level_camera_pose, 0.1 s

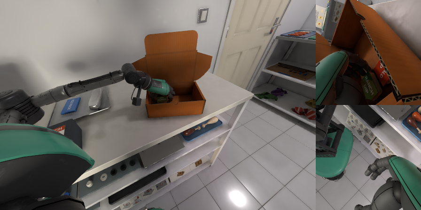R 395 378 -2, 7 88 -47, -67 39 64, 60, tips 15 9 124, 24 85 125, 6 85 125, -9 41 66, -22 39 59. L -9 354 446, -1 91 41, -100 1 -3, 57, tips 15 -11 125, 20 -85 126, 4 -83 126, -13 -83 122, -27 -85 109. Base. Head 32 33. Camera 1273, -5 65 76, 100 8 0
R599594250507588453433539564060t500500500i500500500m500500500r500500500l500500500 L498588362499591541400501497057t500500500i500500500m500500500r500500500l500500500 B500500500 E500500

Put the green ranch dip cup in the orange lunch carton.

R599595250507588453433539564060i500501500m500500501 L498586361499591541400500497060i502495500l500499500 E499501
